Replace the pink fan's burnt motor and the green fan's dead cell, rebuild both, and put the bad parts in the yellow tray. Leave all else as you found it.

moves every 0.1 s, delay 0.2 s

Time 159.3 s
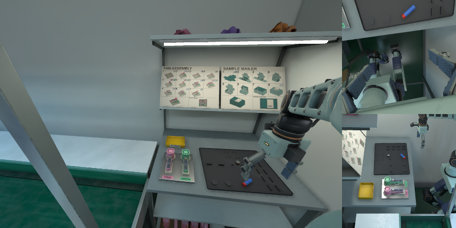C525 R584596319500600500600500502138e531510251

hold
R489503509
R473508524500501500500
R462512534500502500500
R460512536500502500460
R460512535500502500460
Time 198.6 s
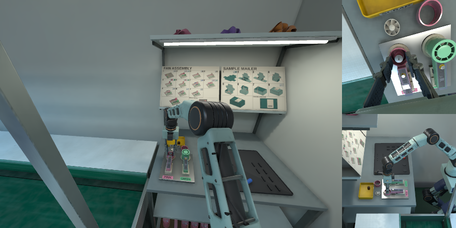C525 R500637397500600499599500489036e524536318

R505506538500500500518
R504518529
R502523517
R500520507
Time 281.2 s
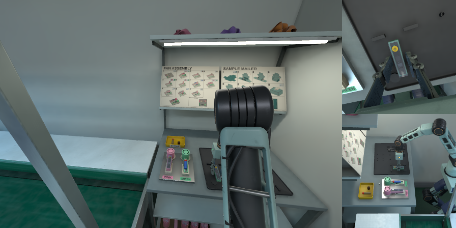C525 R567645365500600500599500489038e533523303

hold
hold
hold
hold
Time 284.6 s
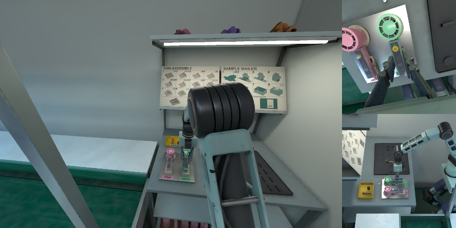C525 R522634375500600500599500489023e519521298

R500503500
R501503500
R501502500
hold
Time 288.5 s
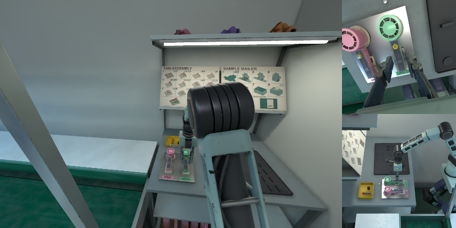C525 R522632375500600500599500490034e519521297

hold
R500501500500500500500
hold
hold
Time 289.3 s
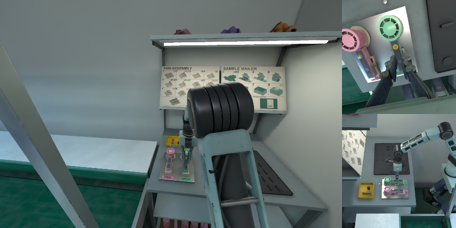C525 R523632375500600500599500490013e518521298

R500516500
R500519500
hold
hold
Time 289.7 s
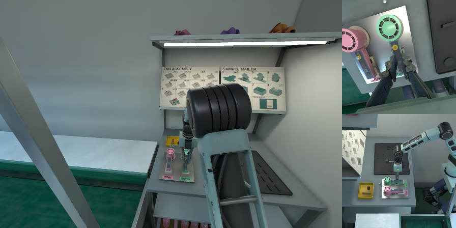C524 R523634376500600501599501490013e518522299

hold
R500496501
R500475504
R502460516
R504462530501500500511
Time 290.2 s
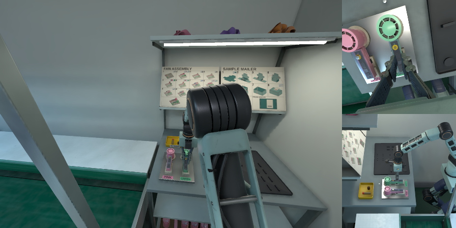C525 R523633375500600499599500490013e519521298

R505480545
R506494553
R506503555
R506510551500501500500
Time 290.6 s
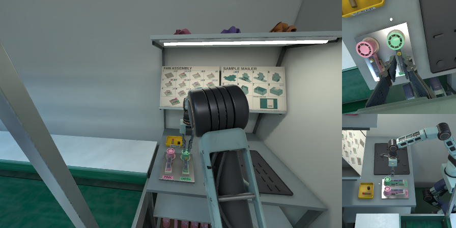C525 R524619387500600500599500489021e519524303

R504525539
R503541525
R501545511
R500541503
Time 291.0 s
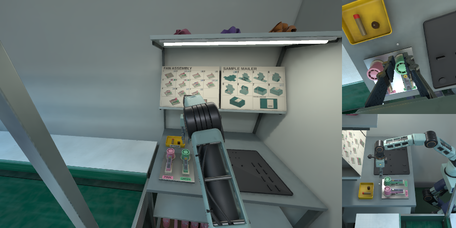C525 R526624408500600499599500489024e520540322

R500530500e495506504
R500518500
R500508500
hold
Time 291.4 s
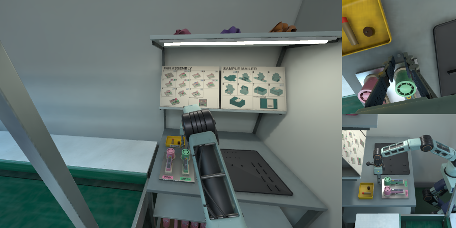C525 R526641410500600499599500489024e519546327

hold
R500500500
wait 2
R500506500
R500510499
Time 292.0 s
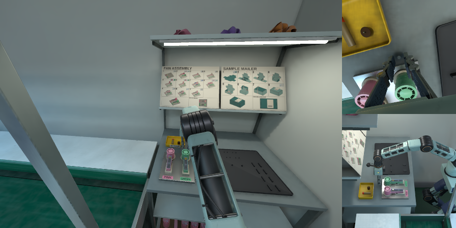C525 R527643410500600500599500489024e519547327

R500508499
hold
hold
R500500500500500500476
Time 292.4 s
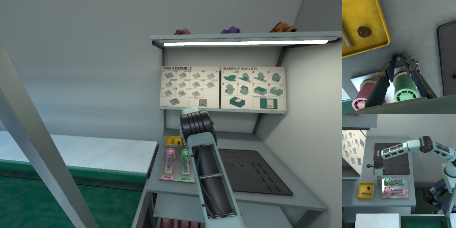C525 R527646410500600500599500489024e518547327

hold
hold
hold
hold
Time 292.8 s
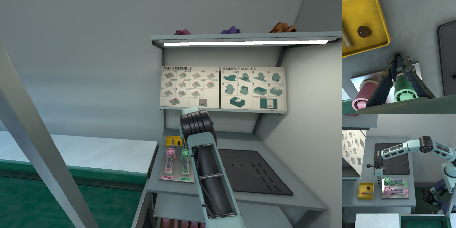C525 R527646410500600500599500489009e518547328

hold
hold
hold
R500477500
R500455498
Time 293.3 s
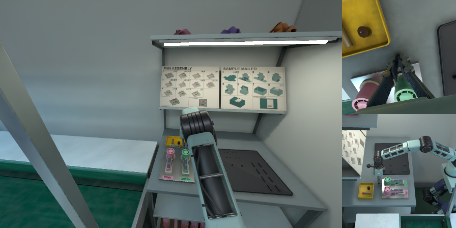C525 R527646410500600500599500489008e518547328

R499449486
R497461473
R495477460
R494492451
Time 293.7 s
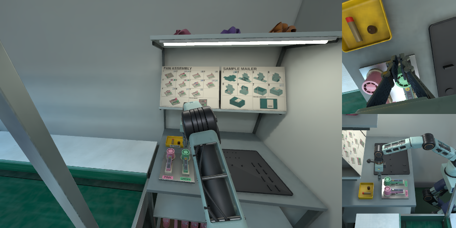C525 R526631408500600500599500489008e519541322

R495505453
R496511462
R497514477
R499513490
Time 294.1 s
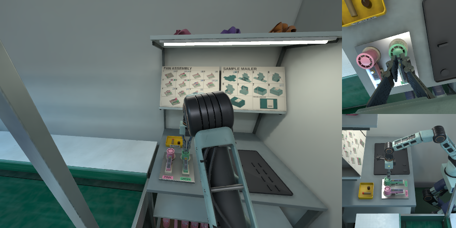C525 R524626389500600501599500489008e518526306

R500508498
R500503500
hold
hold
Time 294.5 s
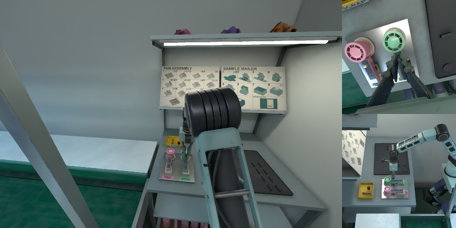C525 R523631383500600500599500489008e518524303

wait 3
R500501500
R499502499
R499503499
R500504500
R500504500
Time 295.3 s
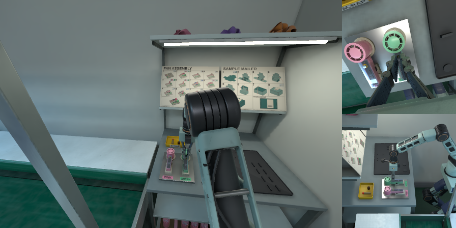C525 R523632383500600500599500489008e518525303

R500504500
hold
hold
R500506500
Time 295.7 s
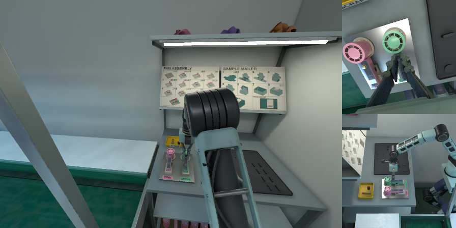C525 R523633383500600500599500489008e518525304

R500511500
R500514500
R500516500
R500517501
hold
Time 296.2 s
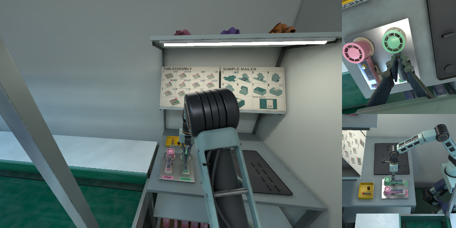C524 R523633383500600501599500489008e518525305

hold
R500511501
R500505501
R500501501
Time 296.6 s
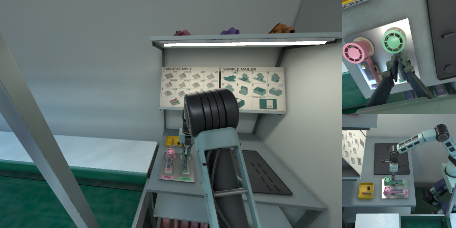C524 R523633383500600500599500489008e518525305

R500499501
hold
R500498500
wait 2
R500498500500500500516
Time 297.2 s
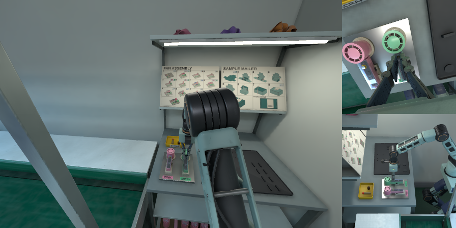C525 R523633382500600500599500489008e518525303

hold
hold
R500501500
hold
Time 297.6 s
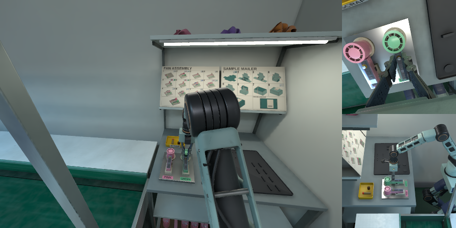C525 R523632383500600500599500489022e518525304

hold
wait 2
R500481499
R500462497
R499456493
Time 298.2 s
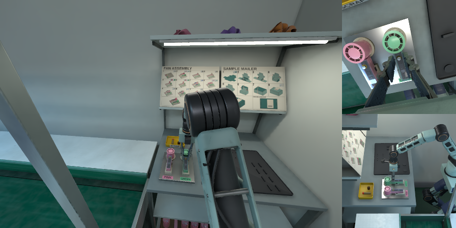C525 R523633383500600500599500489024e518525304

R499460491500500500536
R499467490
R499473490
R499482492
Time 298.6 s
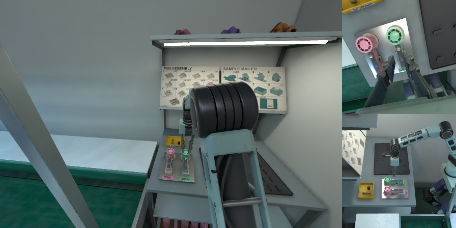C525 R523618381500600500599500489024e520520296

R499489495
R499495498
hold
hold
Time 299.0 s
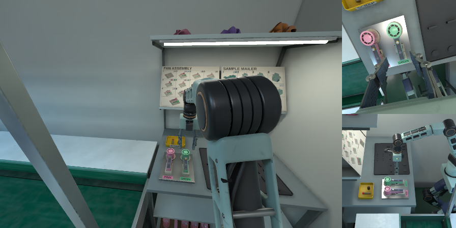C525 R522607377500600500599500489060e521517291

hold
hold
hold
hold
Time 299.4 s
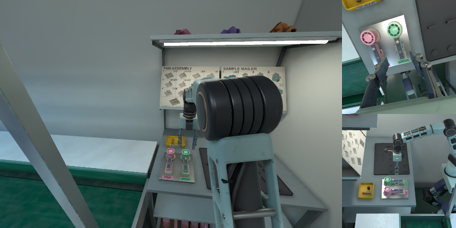C525 R522606376500600500599500489060e521517291

hold
hold
hold
hold
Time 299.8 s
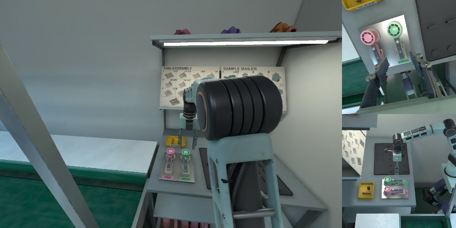C525 R522606376500600500599500489060e521517291

done
